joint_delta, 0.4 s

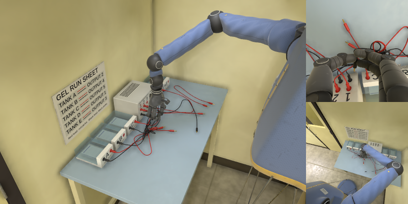R joints 85 37 -109 99 -69 -7 70, 740 -200 96, -1 1 -100, 14 99 0, 0, tips 0 -13 160, 15 1 159, -15 10 161. Torso joints 907. Base. Camera 136 843 1016, 43 -71 -55, -86 -51 -2

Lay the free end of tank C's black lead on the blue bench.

R528489455508528516174500t500510493i500495497m500491495 T499
